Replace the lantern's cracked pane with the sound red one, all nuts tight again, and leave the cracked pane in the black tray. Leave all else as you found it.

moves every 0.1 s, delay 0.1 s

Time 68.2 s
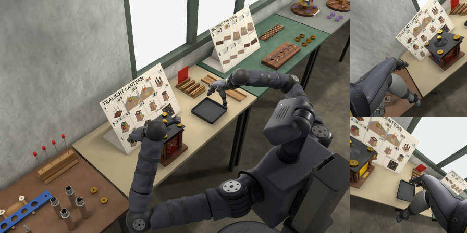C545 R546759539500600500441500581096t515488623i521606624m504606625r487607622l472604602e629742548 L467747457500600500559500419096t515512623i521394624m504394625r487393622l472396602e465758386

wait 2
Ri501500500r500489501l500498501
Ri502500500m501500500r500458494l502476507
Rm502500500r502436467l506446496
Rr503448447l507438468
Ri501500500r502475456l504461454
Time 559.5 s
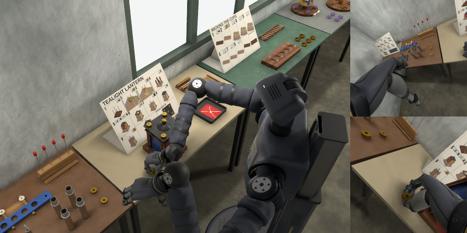C545 R470817477500600500412500548017t515530625i525561626m506560626r490540563l479539557e521735533 L472734391500600500597500474096t515512623i521394624m504394625r487393622l472396602e515745334

R500497500l501500498
R500490500
R500479500500494500500r500500497l500500498
R501469500500484500500
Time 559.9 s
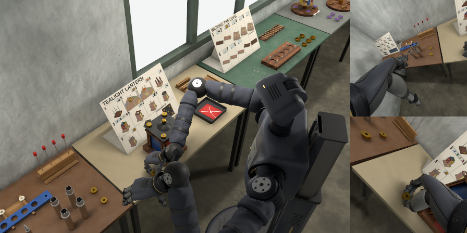C545 R470816477500600500412500548016t514529625i524561626m506560625r490540561l479540555e522734533 L472734391500600500597500474096t515512623i521394624m504394625r487393622l472396602e515745334

R502458502500473500500e515468527
R503448504500465499500t502511497r500501498l500501498e522462533
R505443507500461500500e529463538
R507442509500459500500t502513497i499491497m500495498r500501498l500501498e533467537
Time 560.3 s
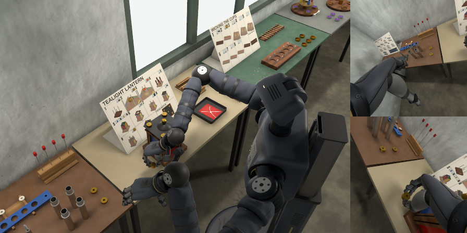C545 R470802478500600501402500520016t514529625i524561626m506560625r490540559l479540553e528721543 L472734390500600500597500474096t515512623i521394624m504394625r487393622l472396602e515745334

R510445512499460500500t502515496i498490497m499494498r500501499e535474535
R512451516499463499500l500501499
R514456519499465499500r499501499
R518462523499466500500r499501499e527512530
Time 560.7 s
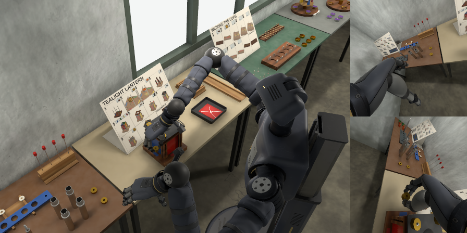C545 R475776483500600501410501457016t514529625i524561626m506560625r490542557l478541551e542710558 L472734391500600500597500474096t515512623i521394624m504394625r487393622l472396602e515745334

R522467528499465500500e524529530
R527476536500463499500e522536527
R533486543500460498500e523531523
R535498545500459498500e523524519
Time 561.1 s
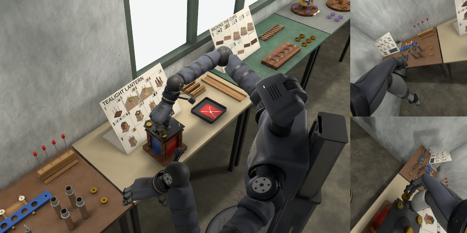C545 R482762492499600501438500422016t514529625i524561626m506559625r490542556l478542551e553719570 L472734390500600500597500474096t515512623i521394624m504394625r487393622l472396602e515745334

R534510542499460499500e519521514
R528518534499465499500e513517509
R519521523500473498500
R510517513501483498500
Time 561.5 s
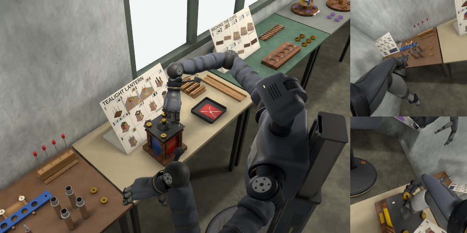C545 R497763510499600500491500400016t514529625i524561626m505559625r490542556l478542551e561728577 L472734391500600500597500474096t515512623i521394624m504394625r487393622l472396602e515745334

hold
R501502501
hold
hold
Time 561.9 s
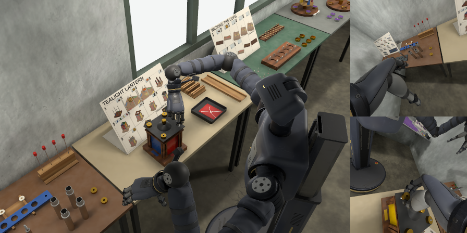C545 R500768515500600500512500401016t514529625i524561626m505559625r490542556l478542551e561730577 L472734391500600500597500474096t515512623i521394624m504394625r487393622l472396602e515745334

hold
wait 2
R500501500
hold
hold
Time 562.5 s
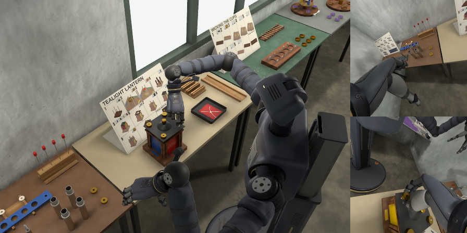C545 R500768515500600500512500401016t514529625i524561626m505559625r490542556l478542551e561730577 L472734391500600500597500474096t515512623i521394624m504394625r487393622l472396602e515745334

hold
R501502499
R501505499
R500507500
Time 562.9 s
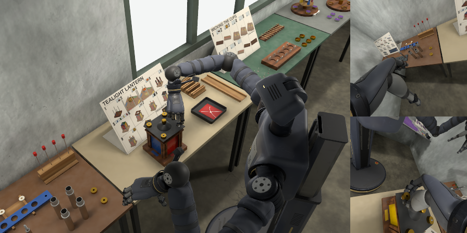C545 R500769515500600501512500401016t514529625i524561626m505559625r490542556l478542551e561731577 L472734391500600500597500474096t515512623i521394624m504394625r487393622l472396602e515745334

R500507500
R500509500
R500509500
R500506500500505500500
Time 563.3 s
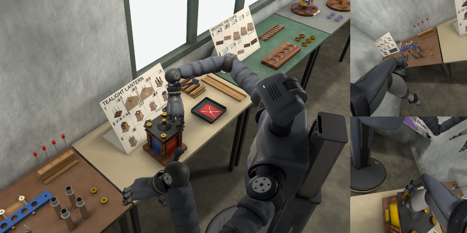C545 R500772515500600500512500401016t514529625i524561626m505559625r490542556l478542551e561732577 L472734391500600500597500474096t515512623i521394624m504394625r487393622l472396602e515745334

R500502500500513500500
R500500501500524501500
R500500501500533501500e526495511
R499501501500541500500
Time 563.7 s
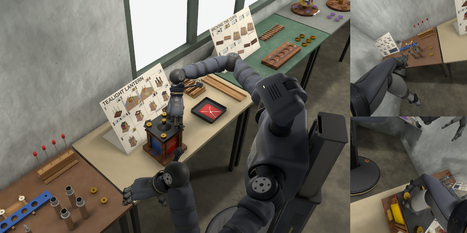C545 R500774515500600501486501401016t514529625i524561626m505560625r490542556l478542551e566733579 L472734391500600500597500474096t515512623i521394624m504394625r487393622l472396602e515745334

R499501502500546500500
R499500502500546501500
R499500502500544501500e515490503
R499501502500543500500
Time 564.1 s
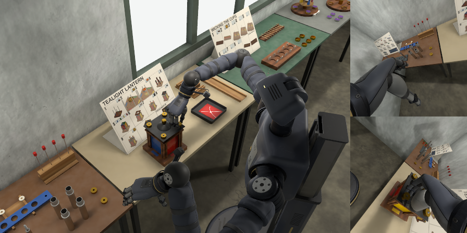C545 R500774515500600501428500430016t514529625i524561626m505559625r490542556l478542551e577730583 L472734390500600500597500474096t515512623i521394624m504394625r487393622l472396602e515745334

R500501502500543500500
R500501502500544500500t501515496i499490497r500501500
R500501502500546500500
R500501503500550500500
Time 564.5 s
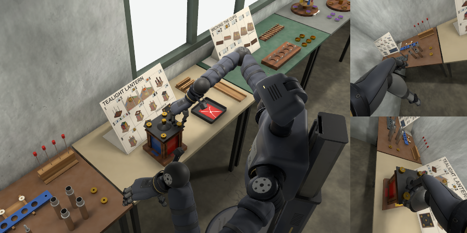C545 R500774516500600500401500487016t514530625i525561626m505559625r490543556l478542551e576727583 L472734390500600500597500474096t515512623i521394624m504394625r487393622l472396602e515745334

R500501503501554500500
R500501502501557500500
R500501502501558499500e448484468
R500501502500557499500m501497498e456465462
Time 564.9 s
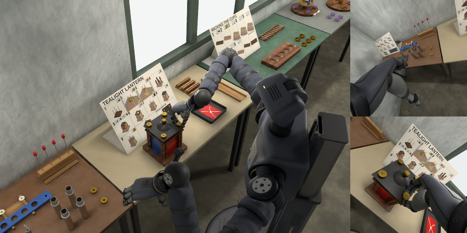C545 R500774516500600499422500563015t513529625i525560626m505558625r490543556l478542551e559724575 L472734390500600500597500474096t515512623i521394624m504394625r487393622l472396602e515745334

R501501501501557499500e465449457
R502501501501558499500e473445452
R502500502501555499500t505516496i498493497e482450453
R501500502500544499500e490463463
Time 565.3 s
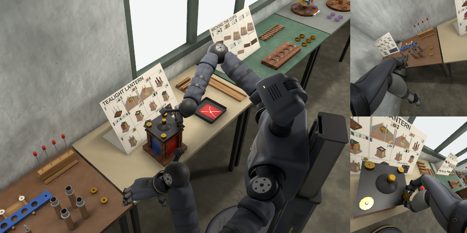C545 R501774516499600500484500599015t512529625i525559626m507559625r490543556l478542551e544705558 L472734390500600500597500474096t515512623i521394624m504394625r487393622l472396602e515745334

R501500502500531499500e494478475
R501500502500516500500
Rt506517496
R500500502
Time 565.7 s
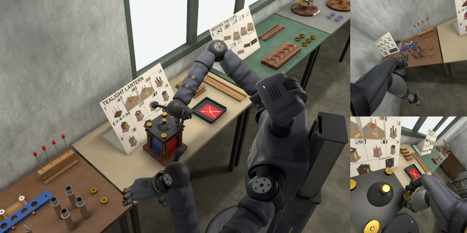C545 R501774516499600501531499595016t512528625i525559625m507559625r490543556l478542551e540695546 L472734390500600500597500474096t515512623i521394624m504394625r487393622l472396602e515745334

hold
R500500501500500500500t507517495i498493498
hold
hold
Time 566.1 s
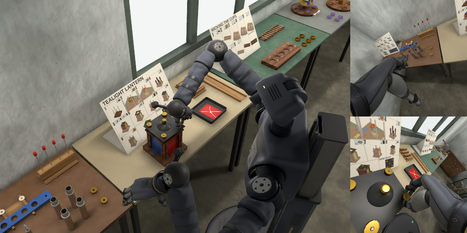C545 R501774516499600502531499595016t513528625i525559626m507559625r490543556l478542551e540695546 L472734390500600500597500474096t515512623i521394624m504394625r487393622l472396602e515745334

hold
R500501502499497499500t505513497i498494498m499498499
R499501502498493499500t501504499i499498499m500499500
R499500502498484499500t500499500i500501500m500501500
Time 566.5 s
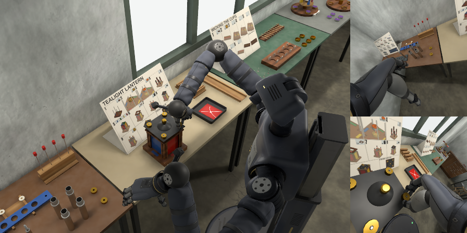C545 R501774516500600501528499596016t514528625i524559626m506558624r490543556l478542551e540695546 L472734390500600500597500474096t515512623i521394624m504394625r487393622l472396602e515745334

R500501502499473499500t500498500i501502500m501503500
R500501501499458500500t500498500i501504500m500504500
R500500499499447500500t500498499i500505500m500505500e526496525
R501499499500442500500i500507500m500506501r500498503l500498504
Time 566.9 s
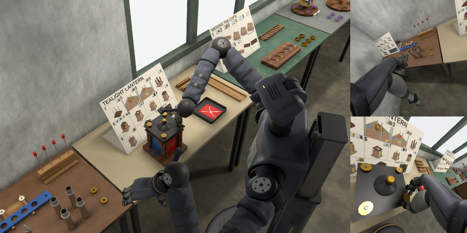C545 R501774517500600500480500598023t514524625i525562626m507561624r490543556l478542551e545694551 L472735390500600500597500474096t515512623i521394624m504394625r487393622l472396602e515745334

R501500499500440500500t501499500i499505500m500505501r500499503l500499503e540507538
R501501499499440499500t501502500r500498507l501498506
R500500499499441499500t501503500m500502500r500500504l500500503e550521542
R500500499499446500500r500499503l500500503
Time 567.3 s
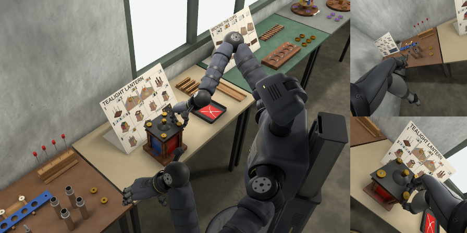C545 R501774516501600500412501548029t514523625i524568626m507567625r490541561l478540556e561697567 L472734391500600500597500474096t515512623i521394624m504394625r487393622l472396602e515745334

R500499499499451501500r500500502l500500502e539521525
R500499499499456501500r500500502
R499499499499460501500r500500502
R499500500499463500500r500500502l501500501
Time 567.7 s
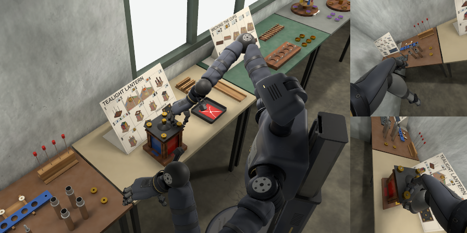C545 R501774516501600501402501480028t515525624i524568626m507568625r490541564l478540558e577705578 L472734391500600500597500474096t515512623i521394624m504394625r487393622l472396602e515745334

R499499500499464500500e506525510
R499499500499463501500r500499501e500535510
R499500500499462500500l500499501e493535507
R499500500499460500500e486533503
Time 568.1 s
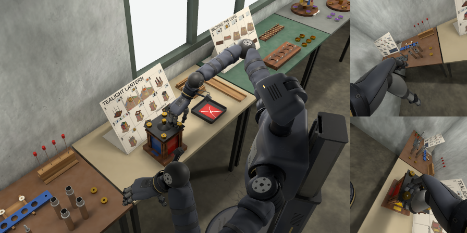C545 R501774516500600501427501432028t515525624i524568626m507568625r490540566l479540559e580716582 L472734391500600500597500474096t515512623i521394624m504394625r487393622l472396602e515745334

R500500500500454500500e475531497
R500500500500449500500
R499500499499454500500
R499500499499464500500
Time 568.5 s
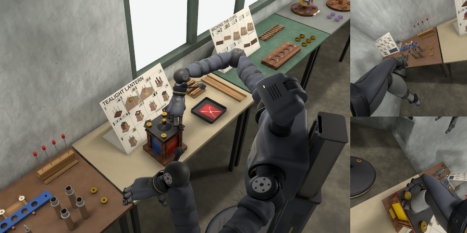C545 R501774516500600500486500401028t515525624i524568626m507568625r490540566l478539560e570728581 L472734391500600500597500474096t515512623i521394624m504394625r487393622l472396602e515745334

R500500499500479500500
hold
R500500500501499500500
hold
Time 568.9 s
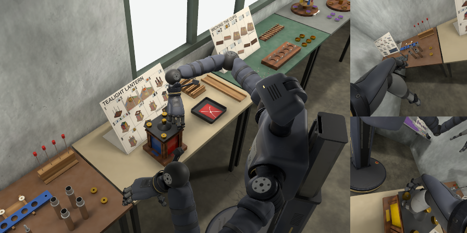C545 R501774515500600500512499401028t515525624i524568626m507568625r490540566l478539560e562729577 L472734391500600500597500474096t515512623i521394624m504394625r487393622l472396602e515745334

R500500500t500502500i500496500m500498500
Rt500505500i500494500m500495500
R500500501500501500500i500494500
R500500501500502500500t500505500i500494500m500495500
